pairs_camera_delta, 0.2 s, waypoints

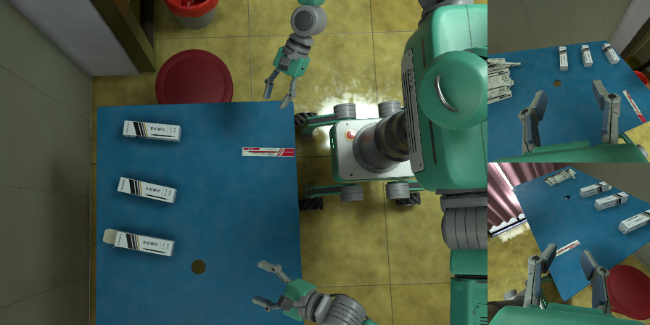R 84 -168 1201, -34 82 46, -78 -53 35, 41. L 39 283 1070, -78 -20 59, 14 -98 -14, 74. Camera 1362, 0 -12 -99

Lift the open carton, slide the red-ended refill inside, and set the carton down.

R: position x=-5 y=+31 z=+19 rotation rx=+2.5 ry=+0.6 rz=+8.5 | L: position x=-44 y=-10 z=+29 rotation rx=-2.4 ry=+1.6 rz=+0.3
